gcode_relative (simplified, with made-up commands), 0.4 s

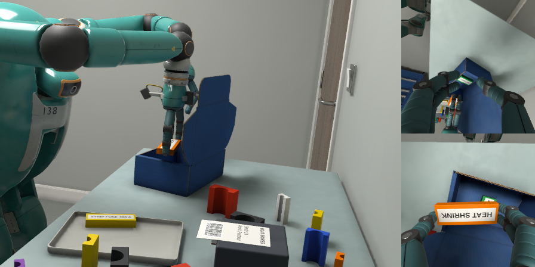R 494 -65 110, -1 1 -100, -17 99 1, 104, tips 0 -63 145, 12 58 146, -12 57 146. L 437 178 157, 20 -39 -90, 90 44 1, 30, tips 0 24 146, 12 -23 146, -12 -23 146. Base. Camera 851 -1198 393, -24 95 -21, 96 26 9

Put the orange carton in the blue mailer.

T1 G91 G1 X14.7 Y45.9 Z-11.4 A-0.1 B0.1 C-14.5 S89.0
T2 G91 G1 X0.0 Y0.0 Z0.0 A0.0 B0.0 C0.0 S29.5
